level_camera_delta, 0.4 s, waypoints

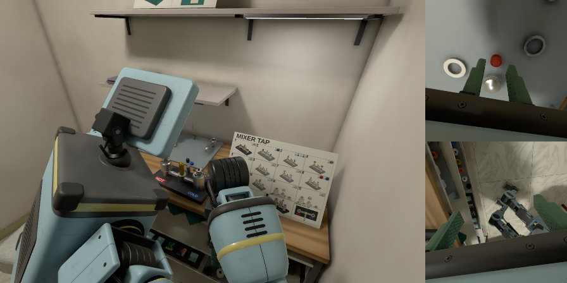R 33 470 313, 0 100 0, -30 0 -95, 110. L -280 636 1114, 0 100 0, 49 0 87, 33. Base. Camera 687, 1 51 86, 100 -1 0

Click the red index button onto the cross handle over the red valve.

R500500500 L500527500500500500500 B500500500
